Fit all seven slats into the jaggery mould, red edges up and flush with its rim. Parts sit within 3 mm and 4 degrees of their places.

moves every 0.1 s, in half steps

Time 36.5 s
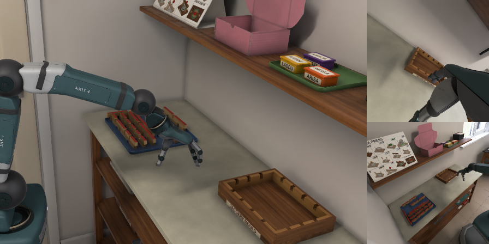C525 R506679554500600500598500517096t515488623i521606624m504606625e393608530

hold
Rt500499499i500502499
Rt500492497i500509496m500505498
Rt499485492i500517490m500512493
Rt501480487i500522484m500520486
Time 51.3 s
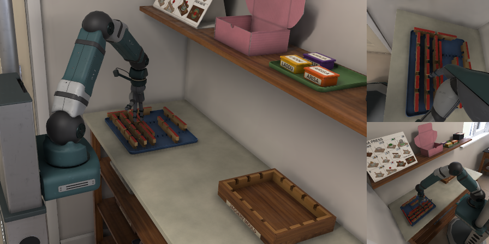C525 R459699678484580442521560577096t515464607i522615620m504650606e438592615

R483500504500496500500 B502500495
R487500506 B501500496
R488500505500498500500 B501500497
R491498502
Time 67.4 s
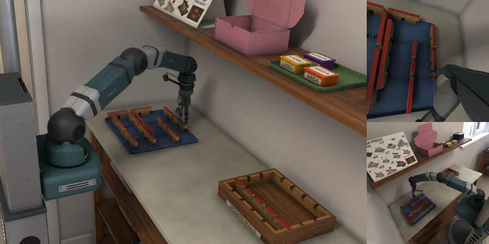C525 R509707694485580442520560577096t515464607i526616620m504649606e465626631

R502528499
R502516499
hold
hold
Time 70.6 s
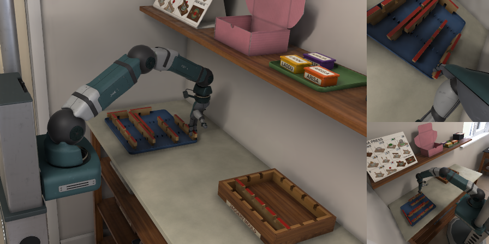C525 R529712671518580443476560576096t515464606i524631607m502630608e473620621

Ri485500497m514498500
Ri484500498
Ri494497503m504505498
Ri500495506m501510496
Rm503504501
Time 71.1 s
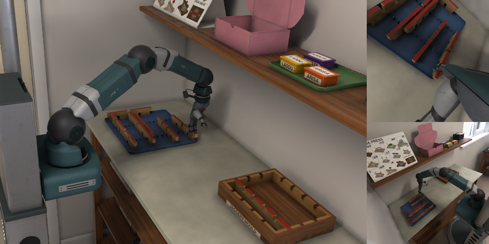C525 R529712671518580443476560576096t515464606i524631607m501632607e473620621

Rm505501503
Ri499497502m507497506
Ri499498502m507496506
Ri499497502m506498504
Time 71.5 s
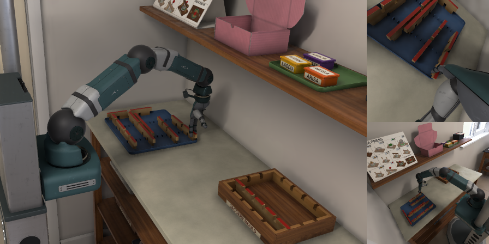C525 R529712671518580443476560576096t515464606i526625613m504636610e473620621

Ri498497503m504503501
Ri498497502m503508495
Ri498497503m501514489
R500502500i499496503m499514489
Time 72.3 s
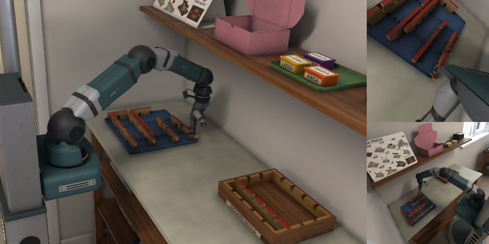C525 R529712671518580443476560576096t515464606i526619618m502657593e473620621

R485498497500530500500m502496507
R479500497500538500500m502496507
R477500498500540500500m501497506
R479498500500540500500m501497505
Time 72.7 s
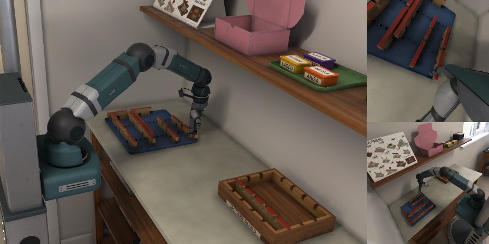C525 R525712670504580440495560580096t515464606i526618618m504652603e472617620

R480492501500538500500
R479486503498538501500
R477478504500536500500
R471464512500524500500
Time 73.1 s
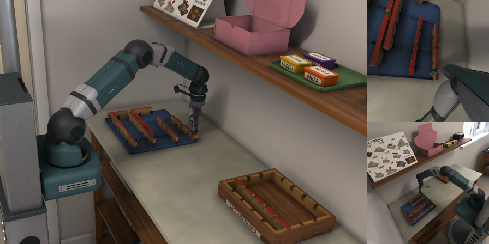C525 R520709671487580441517560578096t515464606i526618618m504650606e470614619

R459454520
R435452538
R413462549
R400482555
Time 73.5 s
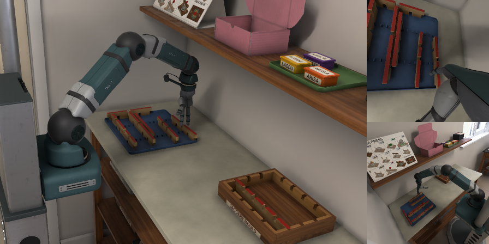C525 R510701676485580442520560577096t515464606i526618618m504650606e462608620

R401502554500502500500
R423514543
R448514529
R475510514
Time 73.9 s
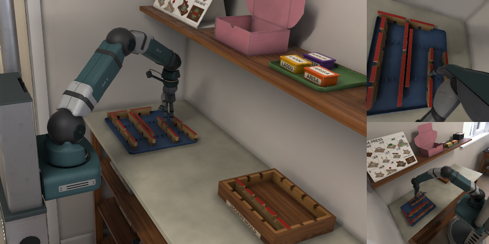C525 R492702686485580442521560577096t515464606i526618618m504650606e455607624

R491504505
R500500500
hold
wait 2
R499514498
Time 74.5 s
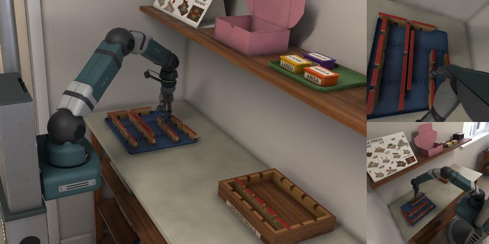C525 R490702687484580442521560577096t515464606i526618618m504650606e454607625

R497528497
R497538497
R499540498
R500536500
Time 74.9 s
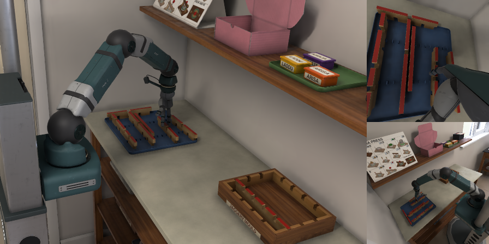C525 R489708687484580442521560577096t515464606i526618618m504650606e455609626

R500528500
hold
R500504500
hold
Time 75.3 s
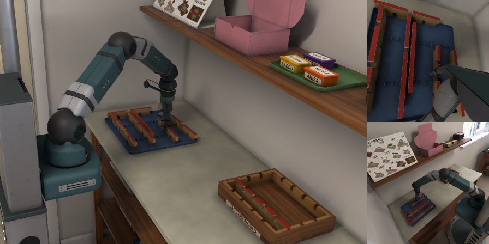C525 R489713687484580442521560577096t515464606i526618618m504650606e456611627

hold
R509500498500486500500i496511490m500482504
R517500496500470500500m500481503
R523500496500462500500i496511490m500485500
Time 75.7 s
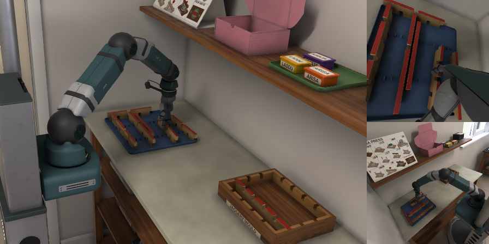C525 R491713686490580441513560579096t515464606i524624613m503637609e456611627

R521500497500460500500i497506493m501493498
R520500499500460500500i496505494m503494499
R521500500500460500500i496504495
R523500502500462500500i495504496m504495502
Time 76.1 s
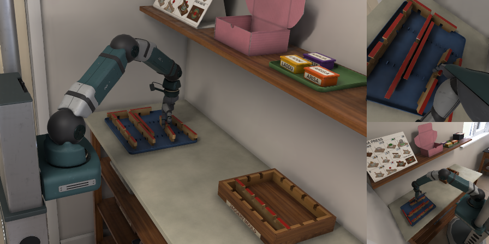C525 R497713686509580441488560579096t515464606i524629607m501631605e458613628

R521498503500464500500i495504497m505496503
R513496502500476500500i494503497
R503492500m506496503
R500482500i493503497m507496503
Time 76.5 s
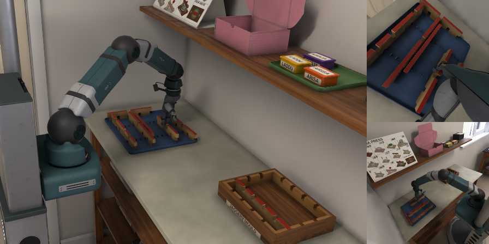C525 R500712687518580442477560576096t515464606i524629606m501631606e458614628

R500470500i492503498
R500456500m508496504
R500446497i491503498m508495504
R507440486500504500500i491503497m509495504
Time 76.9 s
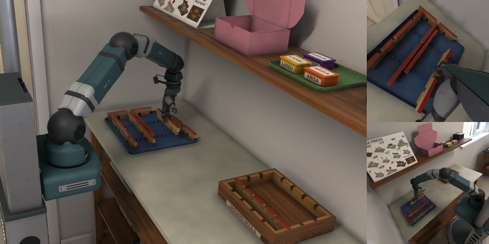C525 R500703686518580443477560577096t515464606i524629608m501631608e457611626

R514440470500510500500
R524448445500518500500i490503496
R534458423500524500500m510494503
R545474403498532501500i489504496
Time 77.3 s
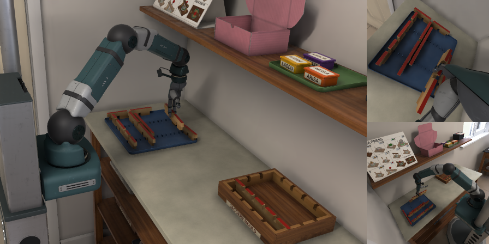C525 R504694676511580441486560579096t515464606i524629608m502631608e457602618

R551486390498536501500m511494503
R555492384500538500500i488504496
R555492384500538500500
R558494384500540500500i487504495m512494503
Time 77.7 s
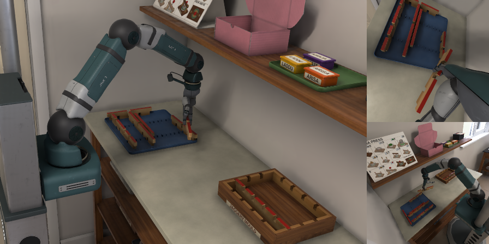C525 R516691650493580440510560579096t515464606i524629608m502631608e460595606

R558496387500540500500
R559496388500540500500i486504495m513494503
R559496388500538500500
R561498390500538500500i485504495
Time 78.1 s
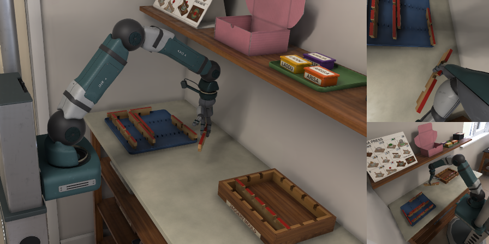C525 R527691627476580445532560573096t515464606i524629608m502631608e465592595

R563500393500538500500i485504494m514493503
R563500395500538500500i484504494
R564502397500540500500
R566502399500540500500i483504494m515493503
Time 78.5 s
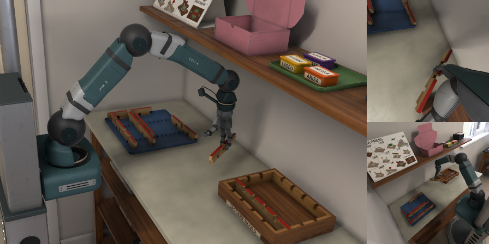C525 R540691606462580454551560561096t515464606i524629607m502631608e471594586

R570504400500538500500
R573506400500538500500i482504494
R572508403500538500500m516493503
R571508405500538500500i481504493
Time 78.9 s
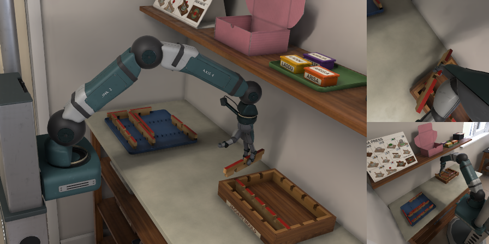C525 R552692589451580464564561547096t515464606i523629607m502631608e480600577

R571508407500536500500m516492503
R566508417500534497500i480504493m517492503
R556508430500528497500
R542508451500520500500
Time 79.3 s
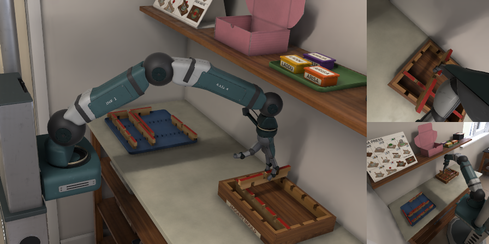C525 R567694571444580478574560529096t515464606i523629607m502631608e489610569

R526506469500512500500i479504493m518492503
R514504485500506500500
Ri478504493
Rm519491503
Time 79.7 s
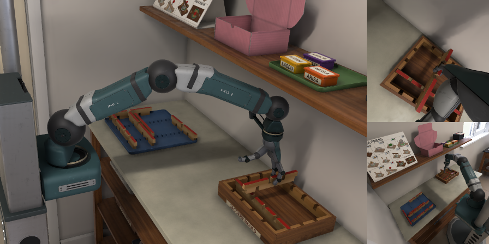C525 R569695568442579481575561526096t515464606i523630607m502631608e492615567

hold
Ri477503492
Rm520490503
R498504501499502498500i476503492
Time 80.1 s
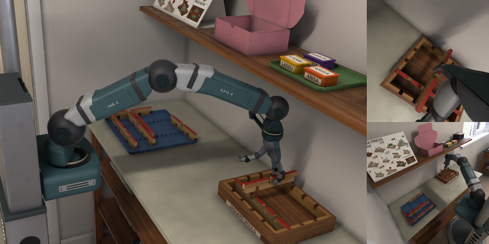C525 R569695568443579480575561526096t515464606i523630607m502631608e492615567

R497508503i476503492
R496510501500502500500i475503492m521490503
R496512501500502500500
R496512501
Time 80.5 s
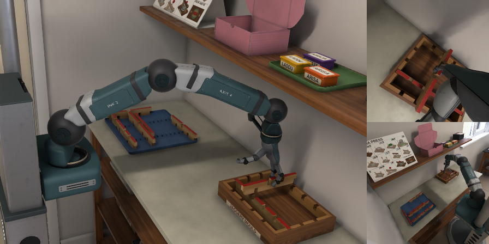C525 R568697568442580481576561525096t515464606i523629607m502631608e492614567

R498512501i474503491
R500512500m522490503
R500512500
R500510500
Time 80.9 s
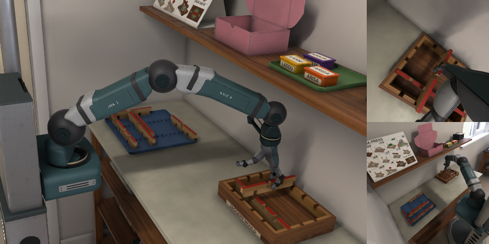C525 R568699568442580481576561525096t515464606i523629607m502631608e492615567

R500510500m523489503
R500512500
R500512500
R500512500
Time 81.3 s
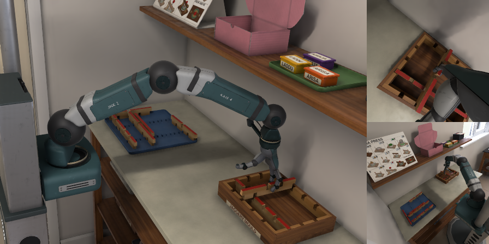C525 R568702568442580481576560525096t515464606i523629607m502631608e493615567

R500512500
R500512500500502500500
R500512500
R500512500m523489504
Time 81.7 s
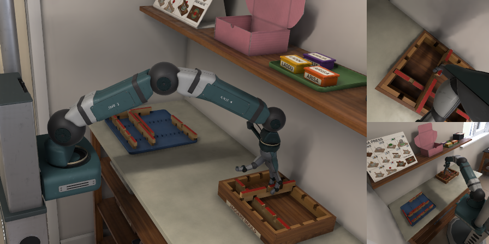C525 R568704569442580482576561524096t515464606i523629607m502631608e494616567

R500512500
R500512500
R499512498
R497512500
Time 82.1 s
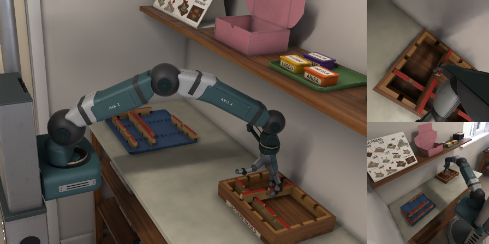C525 R568706569442580482576560524096t515464606i523629607m502631608e494617567

R497512500i474504491
R500514500m523488504
R499516498
R497518500
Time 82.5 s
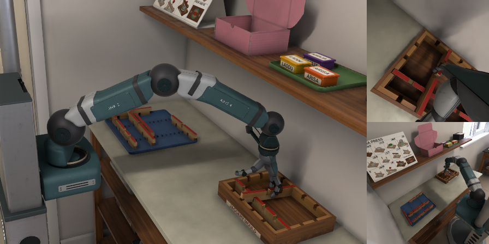C525 R569708569444581482577559524096t515464606i523629607m502630608e494618567

R502500499500500500500i474505491
R499498498500500503500
R500492500500500503500m523489503
hold
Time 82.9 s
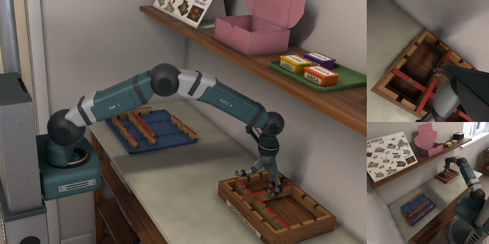C525 R569708568443580482577559524096t515464606i523630607m502630608e494618567

hold
Ri474503491
hold
hold
